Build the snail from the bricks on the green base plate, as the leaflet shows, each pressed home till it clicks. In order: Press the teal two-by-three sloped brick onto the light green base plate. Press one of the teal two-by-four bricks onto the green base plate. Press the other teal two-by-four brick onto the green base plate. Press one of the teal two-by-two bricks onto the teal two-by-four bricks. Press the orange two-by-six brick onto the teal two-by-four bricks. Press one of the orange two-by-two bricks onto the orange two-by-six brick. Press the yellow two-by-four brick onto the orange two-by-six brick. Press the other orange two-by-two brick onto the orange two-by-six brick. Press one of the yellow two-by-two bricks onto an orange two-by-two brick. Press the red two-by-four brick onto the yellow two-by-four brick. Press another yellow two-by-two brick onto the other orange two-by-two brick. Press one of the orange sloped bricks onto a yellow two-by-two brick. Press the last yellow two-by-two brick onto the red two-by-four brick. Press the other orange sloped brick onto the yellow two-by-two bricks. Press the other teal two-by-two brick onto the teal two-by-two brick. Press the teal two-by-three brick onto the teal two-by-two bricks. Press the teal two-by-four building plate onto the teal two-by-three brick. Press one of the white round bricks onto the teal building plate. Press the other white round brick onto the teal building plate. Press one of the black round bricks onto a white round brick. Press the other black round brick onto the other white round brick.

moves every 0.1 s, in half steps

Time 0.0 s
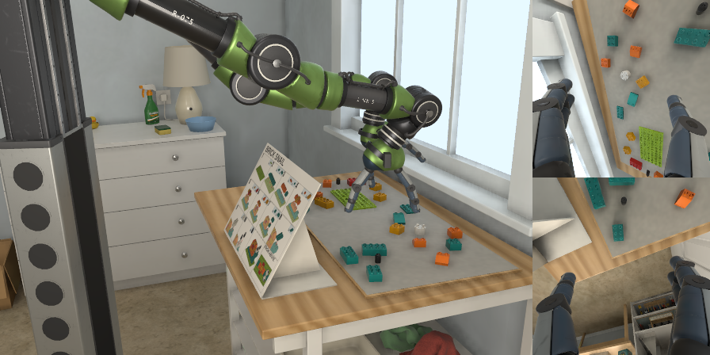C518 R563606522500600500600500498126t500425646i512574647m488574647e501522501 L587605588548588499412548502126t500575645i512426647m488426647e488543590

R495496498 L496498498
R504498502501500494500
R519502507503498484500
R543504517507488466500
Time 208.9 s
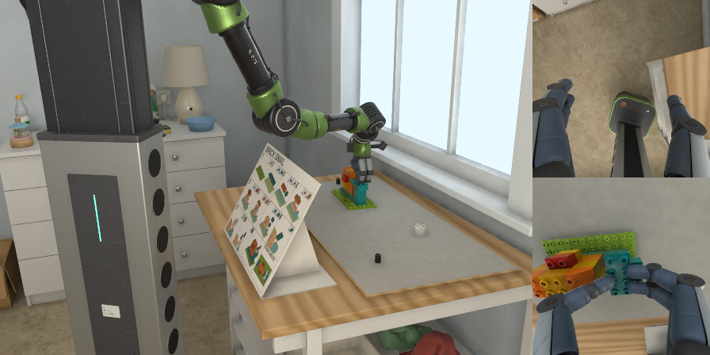C518 R574634653500600502519502402015t500484629i512516630m488516630e506565588 L389595689495598521600506494126t500575645i512426647m488426647e366574600

R498480499t500495500i500505500m500505500
R498454499
R498440499t500497500i500503500m500503500
R497442497i500502500
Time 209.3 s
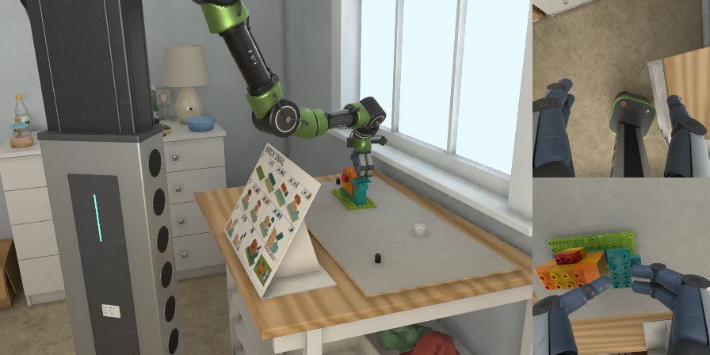C518 R574630653500600502519502402024t500479629i512520630m488520630e505566588 L390594689495598521600506494126t500575645i512426647m488426647e366574600

R497458497
Rt500499500
hold
hold
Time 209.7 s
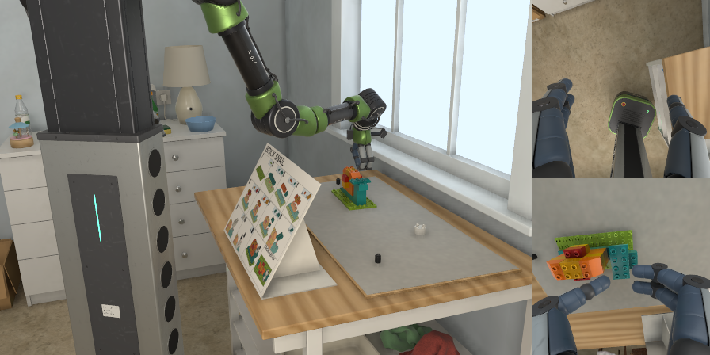C518 R574624653500600501519501402026t500477629i512521630m488521630e505566588 L390595689495598521600506494126t500575645i512426647m488426647e366574600

hold
R498498499t500498503i500502503m500503503
Rt500486512i500513511m500513511
Rt500468517i500532517m500532517
Rt500457513i500540513m500540513
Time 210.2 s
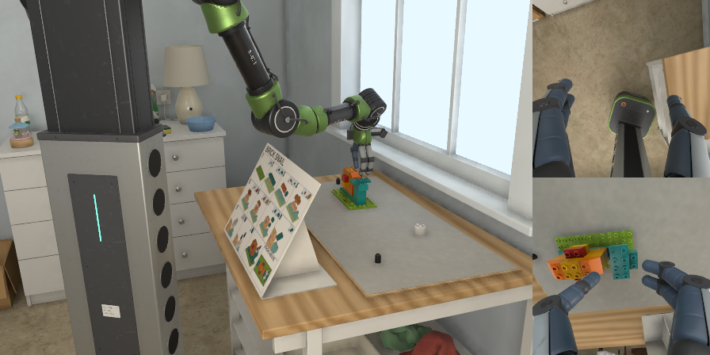C518 R574624653500600501519501402072t500455645i512544646m488543646e505566588 L390594689495598521600506494126t500575645i512426647m488426647e366574600

Rt500464504i500534505m500534505
Rt500480499m500519500
Rt500491498i500512498m500512498
Rm500507499
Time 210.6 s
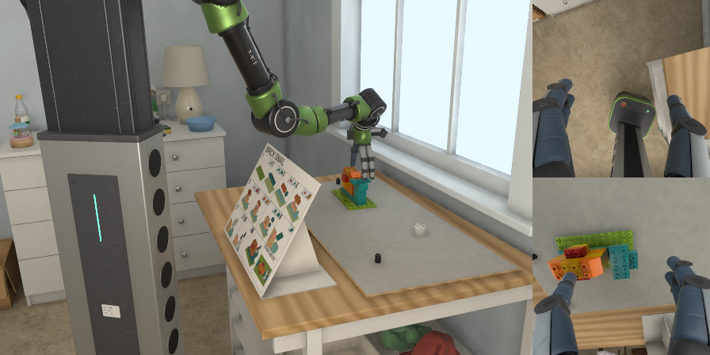C518 R574624653500600501519501402126t500427646i512570647m488570647e505566588 L390595689495598521600506494126t500575645i512426647m488426647e366574600

hold
R504494491500502500500t500509500i500491500m500491500
R511486476498504499500t500513500i500488500m500488500
R528484449498508499500t500512500i500489500m500489500
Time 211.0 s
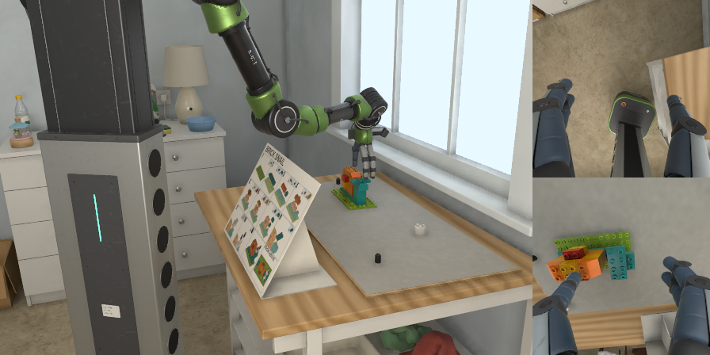C518 R575623651500600501517501402110t500436646i512563647m488563647e505566587 L390595689495598521600506494126t500575645i512426647m488426647e366574600

R545488417496512500500t500511499i500490499m500490499
R562502388494516499500t500511500i500489500m500489500
R570516371494518499500t500512500i500489500m500489500
R572530366492520498500t500512500i500488500m500488500
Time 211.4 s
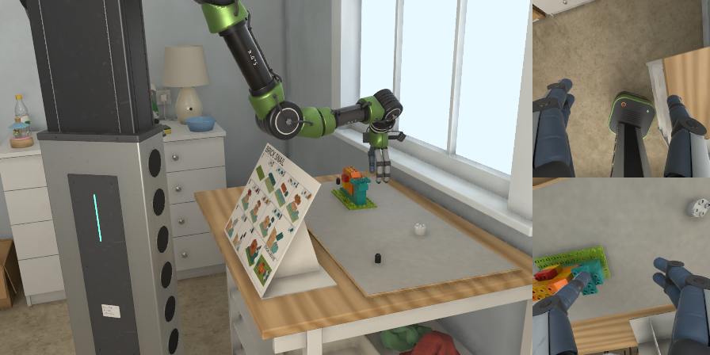C518 R586624633500600498509498400084t500449646i512551647m488551647e507566583 L390594689495598521600506494126t500575645i512426647m488426647e366574600

R574540367491520500500t500512500i500489500m500488500
R574546367491520500500t500512500i500489500m500488500
R573548369491518500500t500512500i500488500m500488500
R568550375494518499500t500511500i500488500m500488500
